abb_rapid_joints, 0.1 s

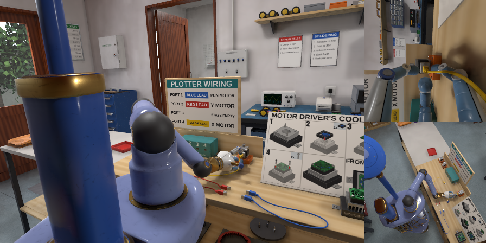R joints -48 85 -40 121 -141 67 71, 609 -50 50, 95 -28 -13, 1 45 -90, 28, tips 0 -22 140, 20 12 147, 18 -10 95. Torso joints 578. Base. Camera -386 -362 485, 83 51 -24, 51 -86 -6
MoveAbsJ [-47.8,85.4,-40.4,120.6,-141.3,66.9,70.6], vmax, fine, tool0;
g_MoveTo 27.7;
Set_thumb [0.0,-22.2,140.1];
Set_index [20.0,11.6,146.8];
Set_middle [17.6,-9.9,94.9];
Set_torso [578.4];
Set_base [0.0,0.0,0.0];

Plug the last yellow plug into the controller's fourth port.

MoveAbsJ [-49.6,81.3,-38.6,119.8,-135.5,59.8,66.1], vmax, fine, tool0;
g_MoveTo 27.8;
Set_index [20.2,11.7,146.5];
Set_middle [17.5,-9.8,94.9];
Set_base [0.2,0.1,0.0];
